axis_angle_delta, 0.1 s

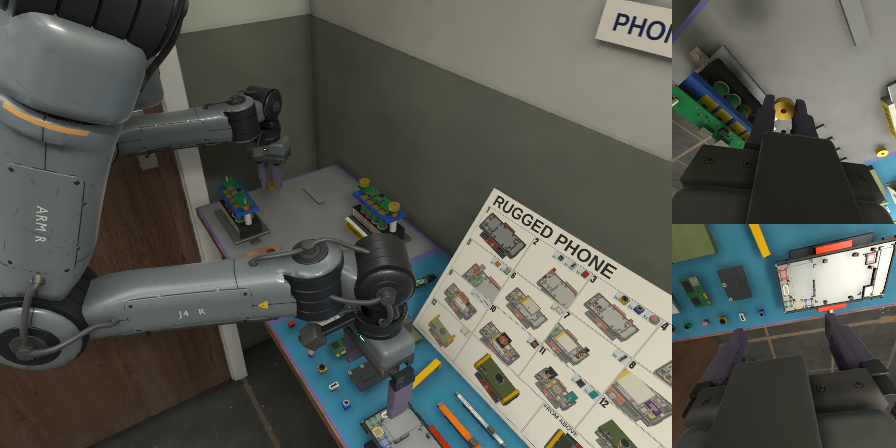R 240 -330 926, 0 0 -100, 0 -100 0, 94. L 351 269 898, 1 0 -100, 70 -71 0, 24. Base. Camera 0 -640 1497, 40 69 -60, 86 -51 -2

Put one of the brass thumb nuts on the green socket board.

right position: 0.0 0.0 0.0; rotation: -1.00 -0.06 0.03 0.1
left position: -4.1 -0.9 2.6; rotation: 0.28 0.94 0.17 0.2; gripper: 1.9
base: 0.0 0.0 0.0
